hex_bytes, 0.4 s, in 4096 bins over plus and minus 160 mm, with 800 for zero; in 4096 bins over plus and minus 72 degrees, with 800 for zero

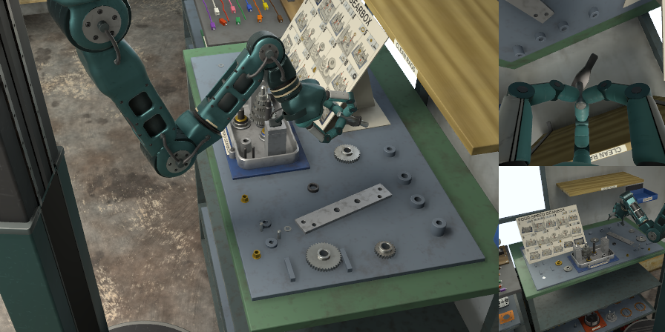R 194 857 1116, 81 53 27, 23 -69 68, 7, tips 0 -13 136, 9 5 135, -11 6 136. Base. Camera 1941, -1 66 75, 100 1 0

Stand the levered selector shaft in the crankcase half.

9F689A6D57F088556EFFF80080080080D80080D8017F37FF800800800
